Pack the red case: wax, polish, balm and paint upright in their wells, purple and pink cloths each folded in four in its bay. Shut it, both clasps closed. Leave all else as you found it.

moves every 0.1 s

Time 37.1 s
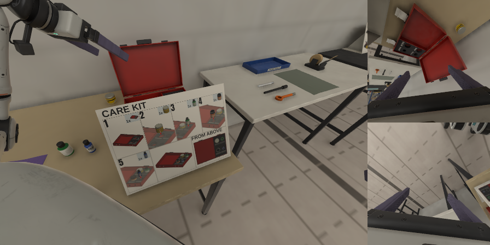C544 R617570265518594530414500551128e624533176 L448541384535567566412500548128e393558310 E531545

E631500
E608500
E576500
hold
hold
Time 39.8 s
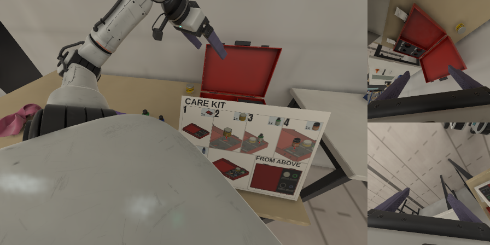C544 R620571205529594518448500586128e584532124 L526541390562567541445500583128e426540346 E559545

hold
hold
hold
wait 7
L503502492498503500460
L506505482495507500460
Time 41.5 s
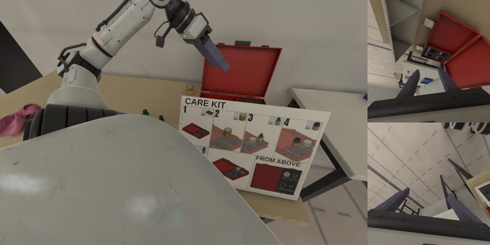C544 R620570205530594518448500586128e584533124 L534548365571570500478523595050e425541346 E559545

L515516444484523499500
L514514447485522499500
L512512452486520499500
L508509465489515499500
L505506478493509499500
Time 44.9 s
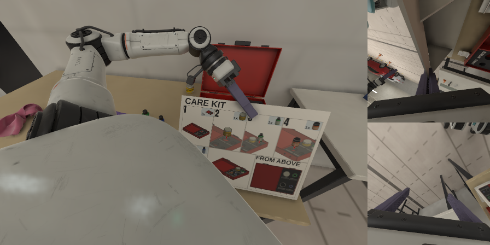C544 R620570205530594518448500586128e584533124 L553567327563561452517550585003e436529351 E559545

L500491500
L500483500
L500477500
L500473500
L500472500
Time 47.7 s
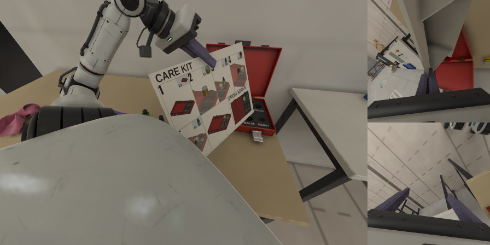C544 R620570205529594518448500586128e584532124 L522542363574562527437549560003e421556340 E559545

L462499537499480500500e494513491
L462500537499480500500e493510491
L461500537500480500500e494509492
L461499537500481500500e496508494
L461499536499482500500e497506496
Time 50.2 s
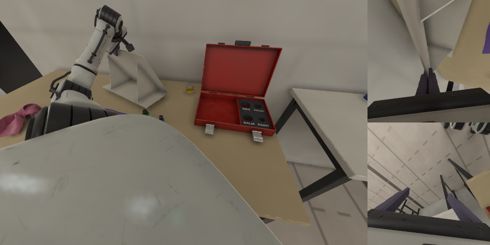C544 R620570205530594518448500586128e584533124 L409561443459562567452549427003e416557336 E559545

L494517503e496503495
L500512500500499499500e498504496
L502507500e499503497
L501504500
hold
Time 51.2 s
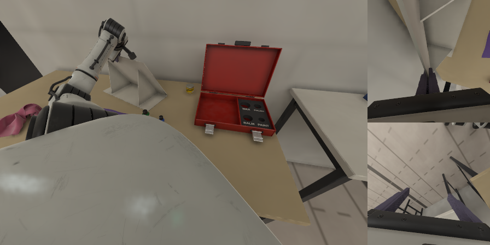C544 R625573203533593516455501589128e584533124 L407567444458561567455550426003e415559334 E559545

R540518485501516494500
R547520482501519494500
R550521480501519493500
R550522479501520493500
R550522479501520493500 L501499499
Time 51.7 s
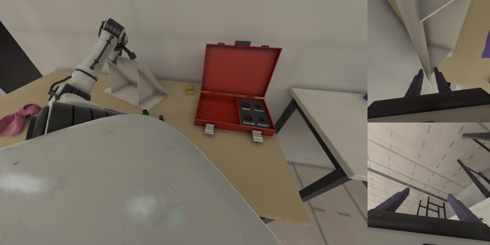C544 R651584193547588502490503599128e585537125 L407567443458561567455550426036e415559334 E559545

R550522480500520492500 L503495495
R549522480500520492500 L506490490
R547520481501519493500e512504516 L511483482
R543518482501517493500 L514476476
R533513487501513494500 L513470478499499499500
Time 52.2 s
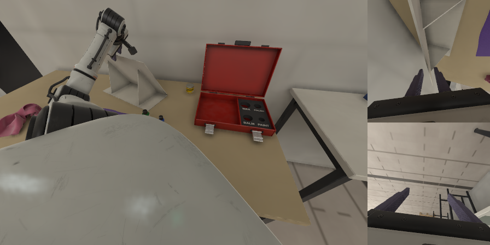C544 R676596182555582485525501597128e591540133 L413558435458561567455550426036e414560333 E559545

R520509492500509496500 L509467483
R510503497 L506472491
R502501499 L503481498500501501500
R500500500 L501490501
Le498495500
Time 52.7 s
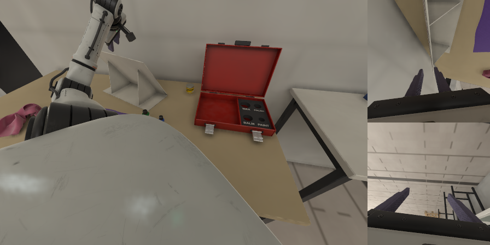C544 R680597180556581482530500595128e593541136 L415547432458561567454549426036e417556337 E559545

hold
hold
hold
B495500505
B486500515
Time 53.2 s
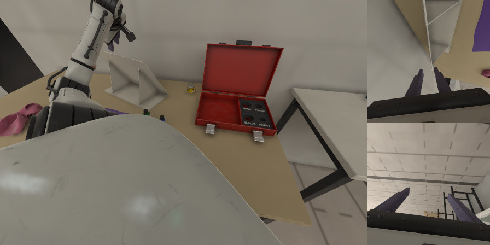C544 R680598180556581482530501595128e592541135 L415547432458561567454549426036e417555337 E559545

B476500526
R498498501 L496500498 B468499536
B460498544
L498500499 B452498552
R499499500 B446497560
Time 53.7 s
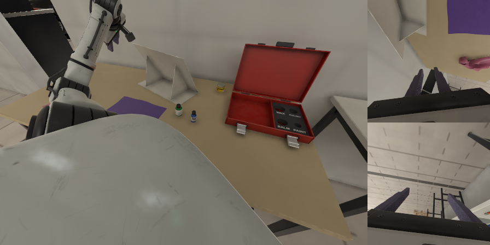C544 R680598181556581482530501595128e593541136 L414547431458561567454549426036e415555336 E559545

R499498501 L497500499500499499500 B441496566
B438496570
B435496573
B433495574
B433495574
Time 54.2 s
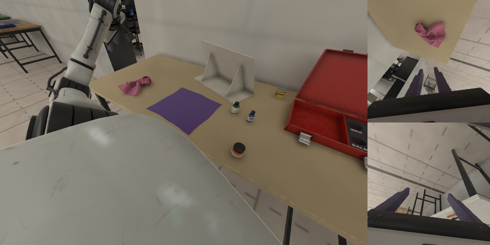C544 R681597181556581482530501595128e594541135 L414548431458562566455550426036e423555340 E559545

L500499499 B435495573
B438496570
B442497565
B448497559
L502500500500500501500 B454497552
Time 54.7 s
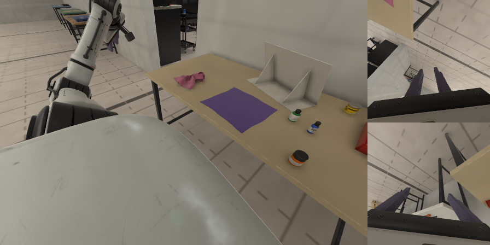C544 R681597181556581482530500595128e594541136 L414548431458562567455550426036e416555336 E559545

B461498544
R501501499 B469499534
L501500501 B478500524
R501501499 L502500501 B487500514
R501502499 L504500501 B497500506
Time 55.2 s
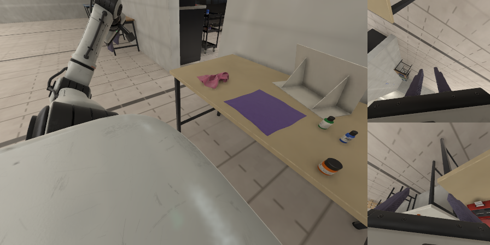C544 R681597181556581482530500595128e593541136 L415548432458562567455550426036e417555337 E559545

B506500505
B515500510
L500500501500500500500 B524501517
B533501524
R501500502 L500501501 B540501530
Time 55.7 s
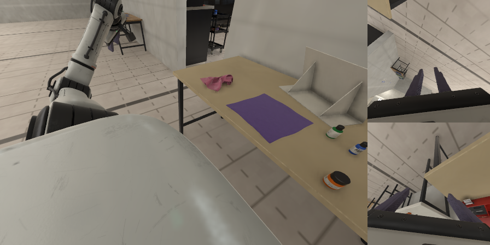C544 R680597181556581482530500595128e590541134 L415547432458561567455550426036e416555336 E559545

B547501535
L500500500 B553502540
B558503544
L500501501 B562503546
R500500501 B565503548
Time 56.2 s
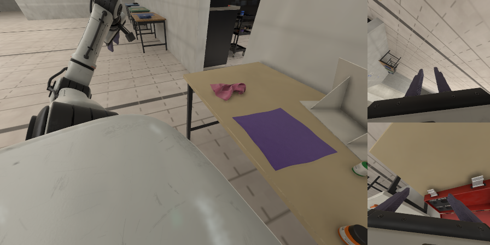C544 R680597181556581482530500595128e588541132 L415547431458561567455550426036e415555336 E559545

B567503550
B568503550
B567503549
L499500500 B564503548
B561503545
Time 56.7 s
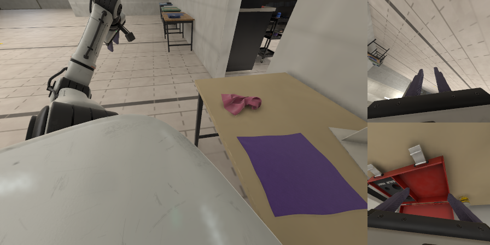C544 R680597181556581482530500595128e589541133 L414547431458561567455550426036e415555336 E559545

B557502542
B551502538
B545501534
R499499499 L500500500 B538501528
B530501522
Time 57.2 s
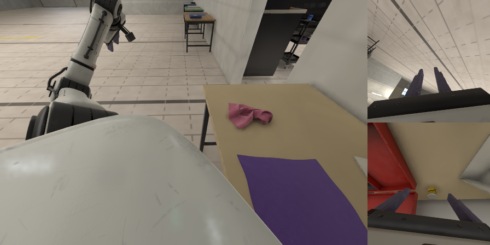C544 R680597181556581482530501595128e591541134 L415547431458561567455549426036e415555336 E559545

R499500499 B521500516
R498499498 L500500499 B512500509
hold
hold
hold
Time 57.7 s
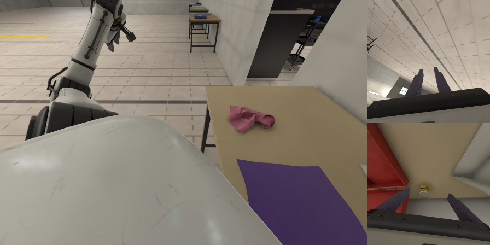C544 R680597180556581482530500595128e593541136 L415547431458561567455550426036e416555337 E559545

hold
hold
E498500
E484500
E460500
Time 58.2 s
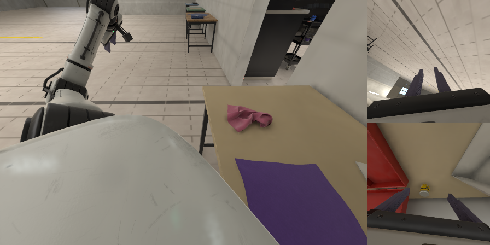C544 R682597187557581484527500596128e596541139 L408547428456561565457550424036e412555333 E557545

E430500
E400500
E375500
E355500
E343500
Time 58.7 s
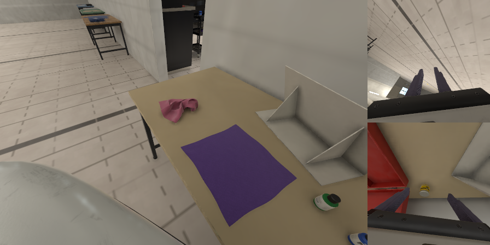C544 R673597300556581520466500594128e631541212 L310547338426561527509550414036e368555264 E522545

E338500
E340500
E351500
E368500
E392500
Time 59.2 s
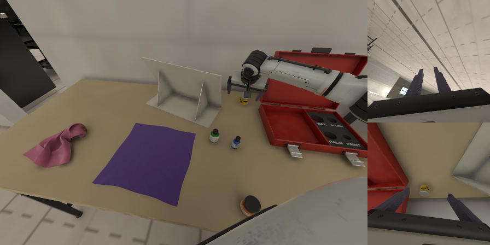C544 R566597405523581554408500539128e602541314 L292547164430561464570550448036e386555156 E475545

E421500
E453500
hold
hold
hold
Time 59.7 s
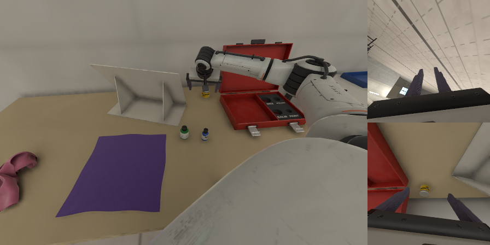C544 R526597415511581558402500518128e581541334 L311547120439561450579550465036e405555133 E462545

hold
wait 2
R502501506500500500460
R505501514500499500460
R509502526500498500460
R513504535500498500500
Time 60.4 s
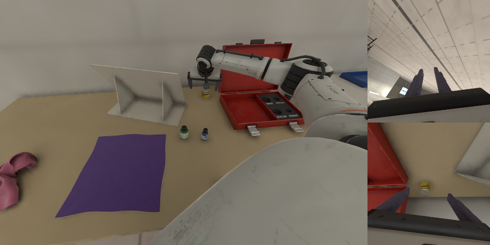C544 R528598422510581558401501516116e580542335 L311547120439561450579550465036e405555133 E462545

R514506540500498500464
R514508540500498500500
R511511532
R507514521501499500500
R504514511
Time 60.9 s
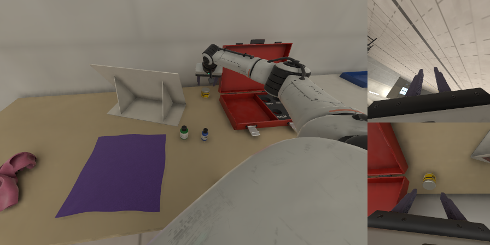C544 R535603440508581558401500513080e570544338 L311547120439561450579550465036e405555133 E462545

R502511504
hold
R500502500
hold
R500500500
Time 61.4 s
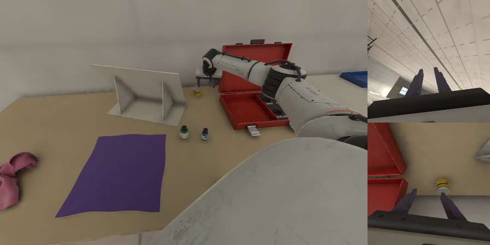C544 R535606441508581558401500513080e569546338 L311547120439561450579550465036e405555133 E462545

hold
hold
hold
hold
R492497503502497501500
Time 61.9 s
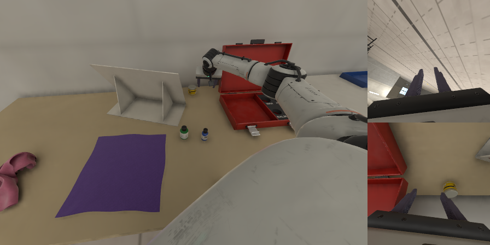C544 R535606441508581558401501513080e569546338 L311547120439561450579550465036e405555133 E462545

R482494508505493500500
R469491513509489500500
R459490517512485500500e491500502
R461495515511486500500
R471502511509490500500
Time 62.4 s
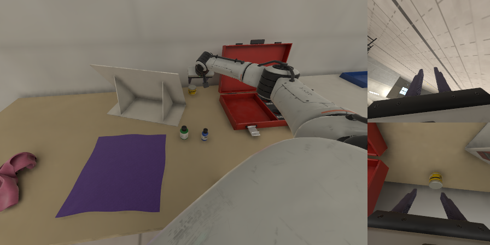C544 R518602448494570571400500492080e565547339 L311548120439561450579550465036e405555133 E462545

R484509506505494500500
R494510502
R499506501
R500502500
hold
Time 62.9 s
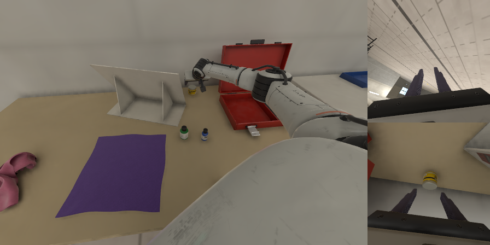C544 R514606449490567573401500487080e563549339 L311548120439561450579549465036e405555133 E462545

hold
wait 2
R500504501
R500508501
R500513502
R501516503
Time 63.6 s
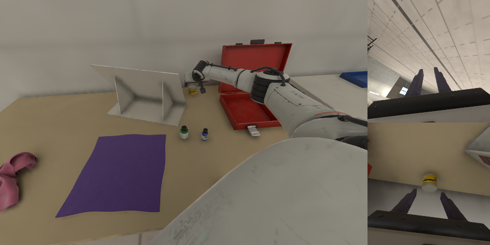C544 R514609450490567573401500487080e562551339 L311548120439561450579550465036e405555133 E462545

R500514502
R499509501
R500504501
hold
hold
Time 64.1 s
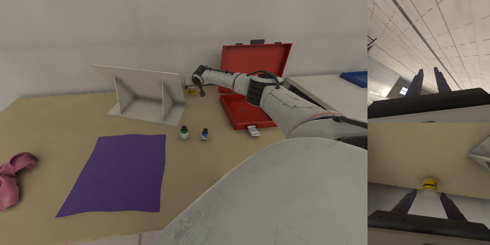C544 R514614451490567573401500487080e559553339 L311548120439561450579550465036e405555133 E462545

R500500499500500500468
hold
hold
hold
hold
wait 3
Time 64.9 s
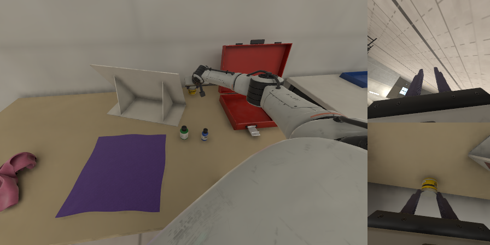C544 R514614450490567574401500487053e560553339 L311548120439561450579550465036e405555133 E462545

R500494501500500500490
R500487500
R502476498
R505469495
R513471487500499500500
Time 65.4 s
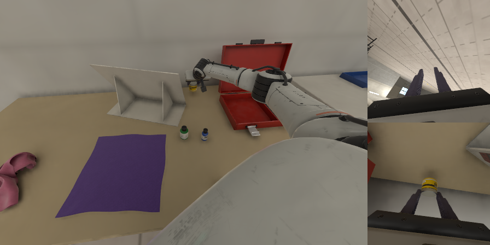C544 R515604449491567573401500487053e564549339 L311548120439561450579550465036e405555133 E462545

R523477479500498500500e543487491
R532483471500498501500e553487484
R537488465500497501500e556488478
R541491464500497500500e554488473
R543492465499497500500
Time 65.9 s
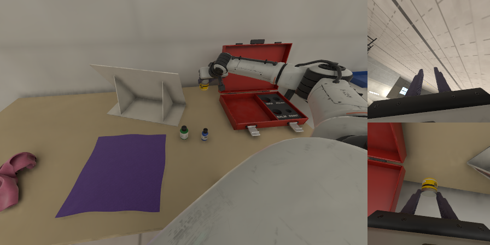C544 R533595433487566574401500483053e592542329 L311547120439561450579550465036e405555133 E462545

R544493469499498500500
R547494473
R550495479
R553497485
R555500492500501500500
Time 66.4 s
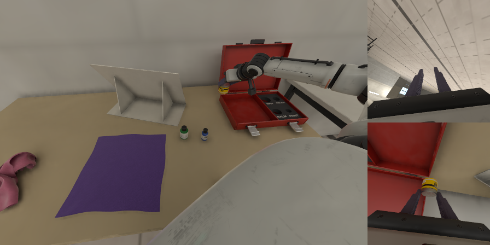C544 R559592420486567573402500481053e612535310 L311547120439561450579550465036e405555133 E462545

R555501496500502500500
R556502499500502499500
R556502502500503499500
R556502503500503500500e507498488
R556503503500502500500e506502489
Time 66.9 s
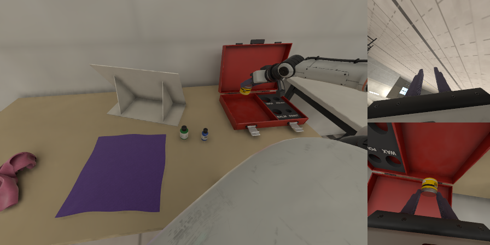C544 R590593420489567573401500485053e619531300 L311547120439561450579550465036e405555133 E462545

R556503503500502500500
R555504503500503499500
R551505503
R545507503
R532511502500501500500
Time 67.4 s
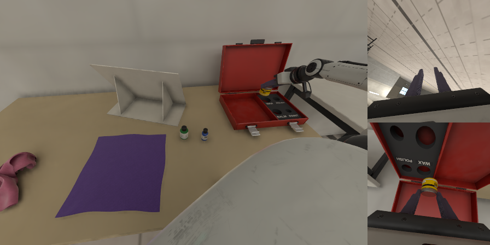C544 R617595421491567574401500488053e620534299 L311547120439561450579550465036e405555133 E462545

R518514501
R507513501
R502510500
hold
hold
